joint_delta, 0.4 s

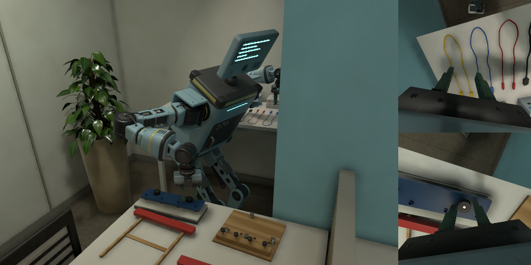R joints 101 105 -83 126 -94 76 -117, 312 -496 812, 1 0 -100, 65 76 0, 38. L joints 125 145 -75 139 -79 103 -102, 114 522 931, -1 1 -100, -99 13 1, 50. Torso joints 339. Base. Camera 1120 -1198 1547, -67 64 -38, 71 71 -5

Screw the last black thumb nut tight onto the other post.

R511500491500499504540479 B500500500
